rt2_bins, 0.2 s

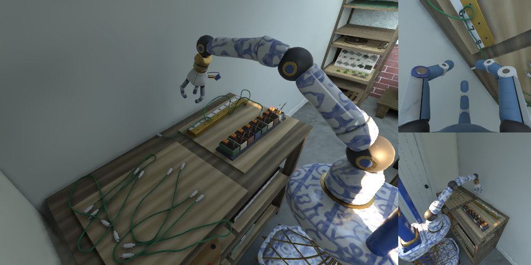R 735 64 1051, 33 3 -94, -41 90 -12, 49, tips 0 -32 147, 28 16 147, -28 16 147. Base. Camera 96 661 1537, 55 -55 -63, -72 -69 -3

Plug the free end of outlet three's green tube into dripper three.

0 137 152 127 107 116 179 167 128 128 128 128 128 128 128 128 128 128 128 128
